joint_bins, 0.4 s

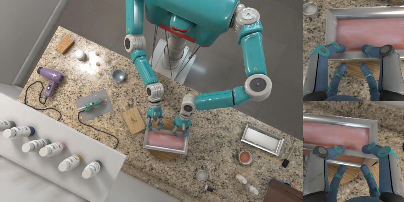R joints 60 -8 -32 58 5 -54 165, 642 116 145, 75 37 -54, -3 -80 -59, 46, tips 0 -30 123, 30 0 123, 0 30 123, -30 0 123. L joints 94 51 -105 97 -128 60 54, 612 252 140, 64 18 -74, 70 -54 47, 43, tips 0 29 122, 29 0 122, 0 -28 123, -28 0 122. Torso joints 548. Camera 624 88 1173, -10 -5 -99, -44 90 0

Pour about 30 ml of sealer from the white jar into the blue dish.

96 147 135 211 147 76 71 93 128 128 128 128 128 128 128 128 128 128 128 128 131 121 131 153 117 151 155 91 128 131 129 131 128 129 128 123 129 124 128 130 128
